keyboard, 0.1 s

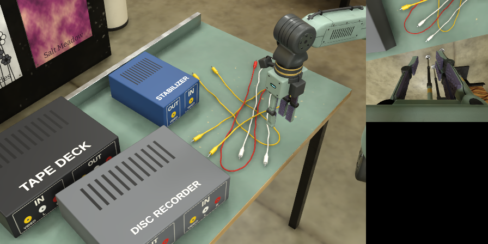R 235 831 870, -1 100 0, 81 1 59, 40. Base. Camera 1038, -1 70 72, 100 1 0

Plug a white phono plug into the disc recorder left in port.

> a1 f8 w1 e4
